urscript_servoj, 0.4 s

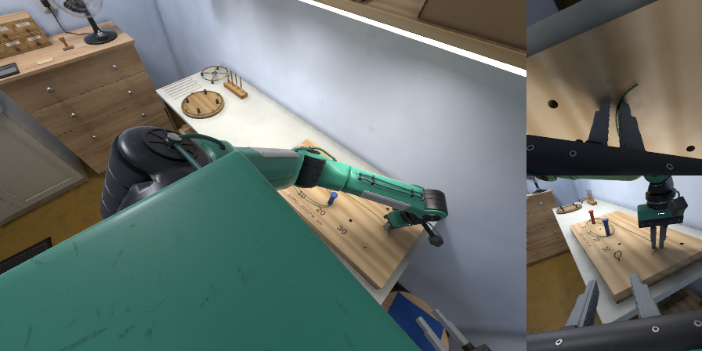R joints -14 39 -10 110 107 -52 97, 429 -198 151, 30 91 -28, 95 -32 0, 41. L joints 52 5 -73 61 47 -84 -63, 633 -1 49, 3 7 -100, -90 44 1, 12. Torso joints 800. Base. Camera 97 56 780, 34 46 -82, 80 -60 0
servoj([-0.2467, 0.6865, -0.1726, 1.9177, 1.8693, -0.9084, 1.6969]) # right
rq_move(161) # right
servoj([0.9153, 0.0886, -1.2706, 1.0612, 0.8289, -1.4693, -1.1052]) # left
rq_move(227) # left
set_torso([0.800])
set_base([0.000, 0.000, 0.0000])

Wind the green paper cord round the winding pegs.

servoj([0.9126, 0.0894, -1.2714, 1.0607, 0.8275, -1.4665, -1.1053]) # left
rq_move(247) # left
set_base([0.000, 0.000, 0.0003])
